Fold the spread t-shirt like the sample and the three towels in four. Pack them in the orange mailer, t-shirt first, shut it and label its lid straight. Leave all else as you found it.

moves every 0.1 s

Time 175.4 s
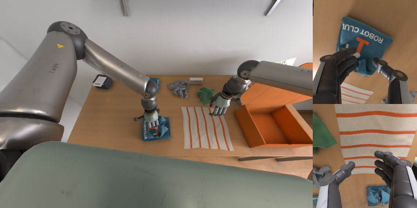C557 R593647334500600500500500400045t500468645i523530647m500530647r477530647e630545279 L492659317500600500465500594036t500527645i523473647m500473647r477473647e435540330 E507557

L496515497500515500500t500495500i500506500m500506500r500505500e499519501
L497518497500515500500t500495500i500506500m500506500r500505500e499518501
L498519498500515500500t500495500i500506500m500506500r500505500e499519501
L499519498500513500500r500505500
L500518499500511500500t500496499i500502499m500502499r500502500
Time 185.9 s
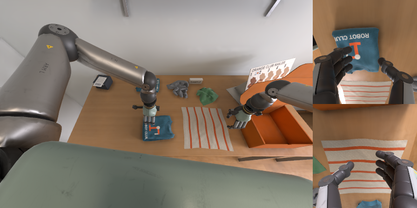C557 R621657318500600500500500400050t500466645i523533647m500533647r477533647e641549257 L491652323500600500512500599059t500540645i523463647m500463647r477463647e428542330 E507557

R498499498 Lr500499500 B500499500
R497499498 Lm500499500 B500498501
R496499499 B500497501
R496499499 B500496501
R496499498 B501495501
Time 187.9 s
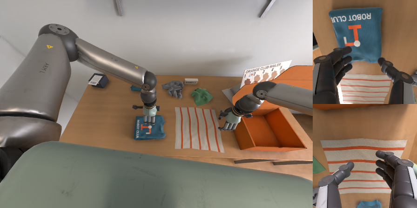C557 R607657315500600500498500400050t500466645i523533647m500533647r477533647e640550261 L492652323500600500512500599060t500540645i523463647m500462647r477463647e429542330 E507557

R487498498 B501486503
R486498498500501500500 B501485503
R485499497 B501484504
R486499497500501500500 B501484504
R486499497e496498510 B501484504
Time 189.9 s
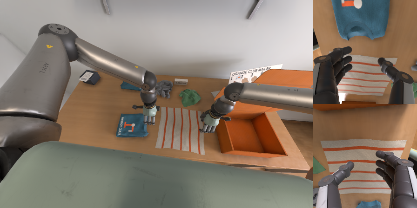C557 R575657312500600500491500400050t500466645i523533647m500533647r477533647e630552278 L492652323500600500512500599060t500540645i523463647m500462647r477463647e428541330 E507557

R486499498 B502484504
R487499498 B502484504
R487499498500501500500 B501485503
R486499498 B500486503
R486499498 B501486504
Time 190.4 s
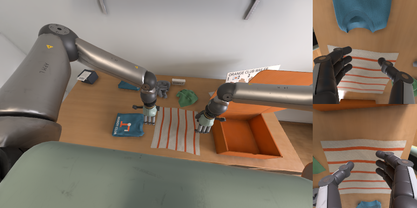C557 R569657311500600500490500400050t500466645i523533647m500533647r477533647e627552283 L491652323500600500512500599060t500540645i523463647m500462647r477463647e429541330 E507557

R487499498500501500500 B501486504
R488499498 B501487503
R489500499 B501488502
R489499499 B501488502
R490499499 B501488503
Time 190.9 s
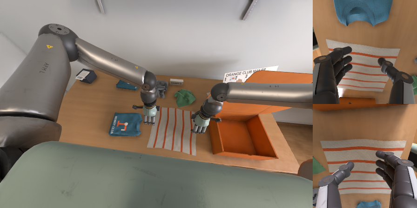C557 R562657311500600500489500401050t500466645i523533647m500533647r477533647e623553288 L492652323500600500512500599060t500540645i523463647m500462647r477463647e428541330 E507557

R490499498500501500500 B501489503
R491499498 B500490502
R492499499 B500491502
R492499498 B501492502
R492499498 B501492502
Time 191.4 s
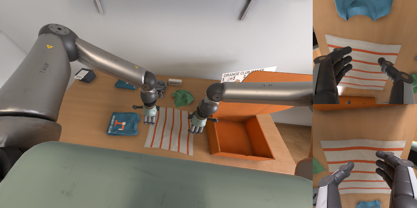C557 R558657311500600500488500401050t500466645i523533647m500533647r477533647e620554291 L492652323500600500512500599060t500540645i523463647m500462647r477463647e428541330 E507557

R493499499 B500493502
R494499499500501500500 B500494502
R495499498 B501494501
R495499499 B501495501
R496500500 B500496501
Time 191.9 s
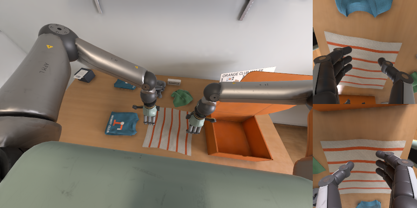C557 R555657311500600500487500401050t500466645i523533647m500533647r477533647e618554293 L492652323500600500512500599060t500540645i523463647m500462647r477463647e429541330 E507557

R496500499 B500497501
B500498500
R498499499 B500499500
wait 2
R499499499
hold
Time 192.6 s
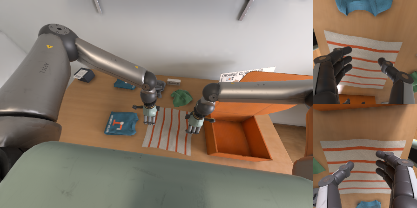C557 R555657311500600499487499401050t500466645i523533647m500533647r477533647e618554293 L492652323500600500512500599060t500540645i523463647m500462647r477463647e429541330 E507557

hold
R501503499t500499500i500501500m500501500r500501500 L500505498
R502507499t500498500r500502500 L500511498
R503512499499501500500i500502500m500502500 L500518498499501500500
R503515499 L500522498
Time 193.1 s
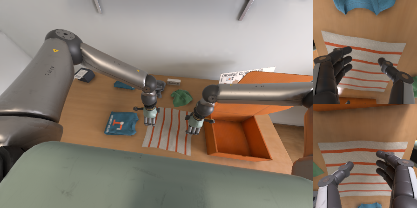C557 R556661311500600499487499401052t500464645i523534647m500534647r477534647e618556293 L492658323500600499513501599060t500540645i523463647m500462647r477463647e430545330 E507557

R503519499498501500500t500498500i500503500m500502500r500502500 L500526497499501501500
R503521499498501500500i500501500 L501528497498502501500
R502523499499502500500t500497500i500503500m500503500r500503500 L500528498
R501524499499502501500 L499528498499501500500
R500523499 L499526498
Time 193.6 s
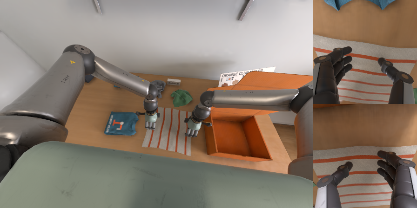C557 R557674311499600495484495401057t500462645i523537647m500537647r477537647e617563293 L492674322499600496515504599060t500540645i523463647m500462647r477463647e434556330 E507557

R500522499 L499523499e507515499
R500517499 L500518499e506511499
R499512499t500501500 L500513499t500498500i500501500m500502500r500501500e504509499
R499506499i500499500m500499500r500499500 L499506499t500497500i500502500
R499502499t500502500i500498500m500498500r500498500 L498502499499501500500t500499500i500501500m500501500
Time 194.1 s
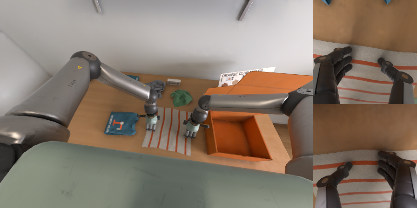C557 R557681311499600496484496401058t500462645i523537647m500537647r477537647e615568293 L493681322499600496515504599058t500539645i523463647m500463647r477463647e436561330 E507557

Rt500502500i500499500m500499500r500499500 Lt500499500
R499500499499500500500t500506500i500497500m500497500r500497500 Lt500495500i500502500m500502500r500502500
Rt500510499i500496500m500496500r500496500 Lt500499500i500501500m500501500r500501500
Rt500509499 Lt500495500i500505500m500505500r500505500
Rt500511498i500494499m500494499r500494499 Lt500499500i500501500m500501500r500501500
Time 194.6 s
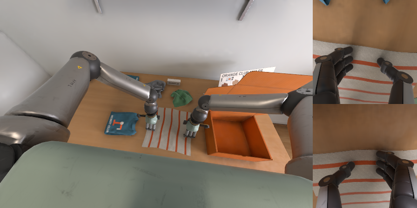C557 R557681311499600496484496401047t500469644i523533647m500533647r477533647e615568293 L493681322499600496516504599054t500537645i523466647m500466647r477466647e436561330 E507557

R500500498499500500500t500507499i500495499 L499501497498499500500t500495500i500502500m500502500r500502500
R500500499t500508499i500494499m500494499r500494499 Lt500499500i500501500m500501500r500501500
R499500500499500500500t500505500r500496500 Lt500495500i500505500m500505500r500505500
Rt500506499i500495500m500495500r500495500 L498502498t500495500i500505500m500505500
R499499499499500500500t500504500 L498502498498500501500i500505500m500505500r500505500
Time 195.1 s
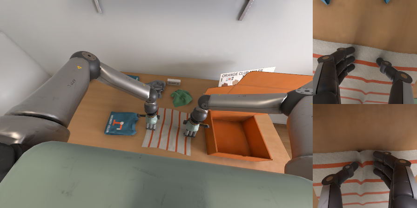C557 R557681311499600494484494401031t500477643i523526646m500526646r477526646e615569293 L493681322500600496515505599047t500535645i523470647m500470647r477470647e436561330 E507557

Rt500506499i500495500m500495500r500495500 Lt500495500i500505500m500505500r500505500
Rt500496502i500501501m500501501r500501501 Li500505500m500505500r500505500
Rt500497502i500501501m500501501r500501501 L498502497498500500500t500495500i500504500r500504500
R500499499499500500500t500495502i500500501m500501501r500501501
Rt500495501i500499500m500499500 Lt500496500
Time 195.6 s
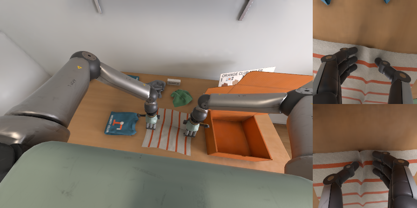C557 R557681311499600493484493401030t500478644i523525647m500525647r477525647e615568293 L493681322499600495516505599039t500532645i523475647m500475647r477475647e436561330 E507557

Rt500495501i500499500m500499500r500499500 Lt500496500
Rt500495501 Lt500496500
Rt500495502 Lt500496500
Rt500495502 Lt500496500
Lt500499500i500501500m500502500r500501500
Rt500495501 Lt500496499i500504499m500504499r500503499
Rt500495501 Lt500498501i500501500m500501500r500501500
R500501500503500500500t500494501 L498501498501500500500t500498500i500501500m500501500r500501500
R499501499505500499500t500499501i500498500m500498500r500498500 L498501497504500500500t500495500i500502500m500502500r500502500
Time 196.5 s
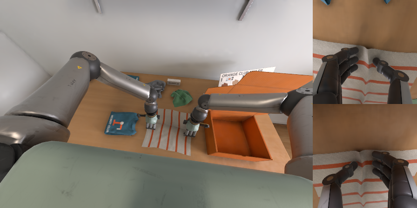C557 R557681311499600495484495401032t500474645i523524647m500524647r477524647e615568293 L493681322500600495516505599032t500527644i523478646m500478646r477477646e436561330 E507557

R499500498504500499500t500502500m500499500 L499501497503500500500t500499500i500501500m500501500r500501500
Rt500507498i500497499m500497499r500497499 L499500498
Rt500510497i500496499m500496499r500496499 Lt500497500i500502500m500502500r500502500
Rt500501500i500499500m500499500r500499500 Lt500494499i500504499m500504499r500503499
Ri500501501 Lt500492498r500504499
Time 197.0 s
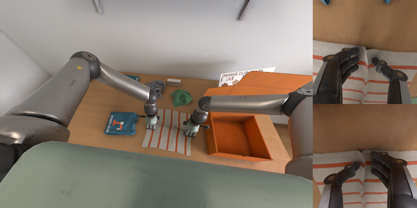C557 R557681311500600498484498401023t500480643i523520646m500521646r477521646e615569292 L492681322500600498516502599026t500524644i523480646m500480646r477479646e436561330 E507557

Rt500498502i500500501m500500501r500500501 Lt500493498i500504499m500504499r500504499
Rt500501500r500499500 Lt500495499i500503500m500503500r500504500
Rt500505498i500497499m500497499r500497499 Li500503500m500503500
Rt500508498i500496499m500496499r500496499
Rt500507498 Lt500498500i500503500m500502500r500502500
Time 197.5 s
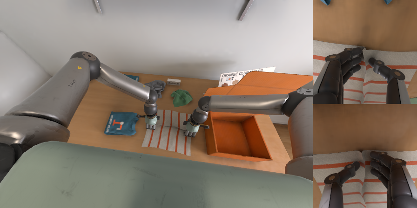C557 R557681311500600498484498401021t500481644i523519646m500519646r477519646e615569292 L492681322500600498516502599015t500517643i523484646m500485646r477484646e436562330 E507557

Rt500506498i500497499m500497499r500497499 Lm500502500
Rt500505499i500497500m500497500r500497500 Lt500498500r500502500
Ri500497499 Lt500497500i500502500m500503500r500503500
Rm500498500r500498500 Lt500497500i500502500
Rt500503500i500497500m500497500r500497500 Lt500497499i500503499m500503499r500503499
Lt500497499i500503499m500503499
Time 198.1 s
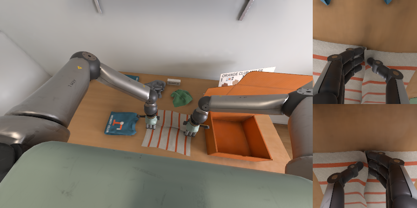C557 R557681311500600498484498401008t500489642i523514645m500515646r477514646e615569292 L492681322500600498516502599007t500513642i523488645m500489645r477488645e436561330 E507557

Ri500498500 Lr500502500
Rt500503500i500497500m500498500r500497500 Lt500498500i500502500
Rm500498500 Lm500501500
Rm500497500 Lt500498500m500501500r500502500
Rt500503499i500498499r500498499 Li500502500
Ri500498499m500497499r500497499 Lt500498500m500502500
Rt500503499 Lr500502500
Ri500498500 Lt500498500i500501500m500502500
Li500502500m500502500
Lr500501500
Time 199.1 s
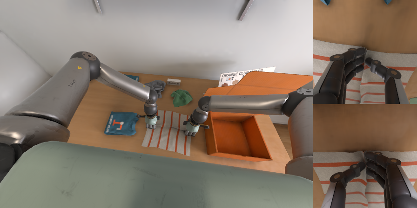C557 R557681311500600498484498401000t500493642i523509645m500511645r477509645e615569292 L492681322500600498516502599001t500510642i523492645m500491645r477492645e436561330 E507557

R500498499501500500500 L499498499501500500500t500497500m500503500r500501500
R500497499502500500500 L499497499502500500500t500497499
Li500501500r500502500
R499498499 L500498499t500496499i500502500m500504499
L500498499
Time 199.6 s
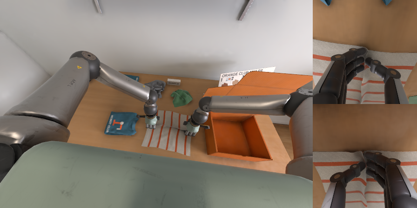C557 R557680311500600500484500401000t500493642i523508645m500511645r477509645e616568292 L492680322499600500516500599000t500510643i523494645m500492646r477494645e436561330 E507557

hold
Lt500495498m500505498r500501499
R500499499 Li500502499r500502499
hold
Lr500501500
Li500501500
R500499500
hold
R500499499
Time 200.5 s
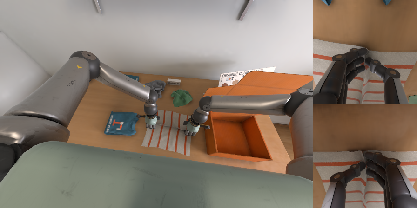C557 R557680311500600500484500401000t500493642i523508645m500511645r477509645e616568292 L492680322499600500516500599000t500509643i523496645m500491646r477496645e436561330 E507557

hold
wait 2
R499499498
R499499497 L499499498t500499500i500497501m500502499r500497501
R499500496t500500501i500501501m500499500r500501501 L499499497t500502501i500494501m500499500r500494501
R499500496t500495502i500503501m500501501r500503501 L499499497t500504502i500493502m500497501r500493502
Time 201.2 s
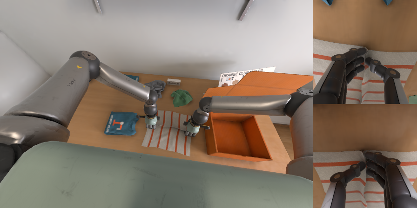C557 R557680310500600500484500401000t500493642i523509645m500511646r477509645e616568292 L492680321499600500516500599002t500510644i523493646m500491646r477492646e436561330 E507557

R499499496t500490503i500507502m500505501r500507502e498496503 L499500497t500505501i500493501m500496500r500494501
R499499496t500493502i500504501m500502501r500504501e499497502 Lt500504501i500496501m500497500r500497501
R499499496t500492502i500506501m500505501r500506501 L499499498t500504500i500496500m500497500r500496500
R499499496t500497500i500502500m500501500r500502500 L499499497t500502500i500498500r500498500
R499499496t500494500i500505500m500504500r500504500 L499499497t500503500i500497500m500497500r500496500
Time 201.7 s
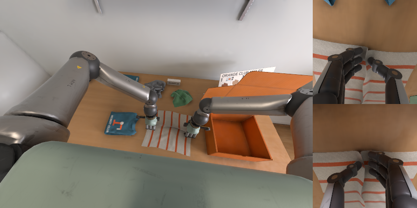C557 R557680308500600500484500401013t500484645i523515647m500515647r477515646e616568292 L492680320500600500516500599011t500515645i523487647m500487647r477487646e435561330 E507557

R499499496t500498500i500501500m500501500r500501500 Lt500502500m500498500r500498500
R499499496t500495500i500504500m500504500r500504500 L499499497t500504500i500497500m500497500r500497500
R499499496t500498500i500501500m500502500r500502500 Lt500502500i500498500m500498500r500499500
R499499496t500495500i500505500m500505500r500505500 L499500497t500504500i500496500m500496500r500497500
R499499496t500498500i500501500m500502500r500502500 Lt500501500i500498500m500498500r500498500
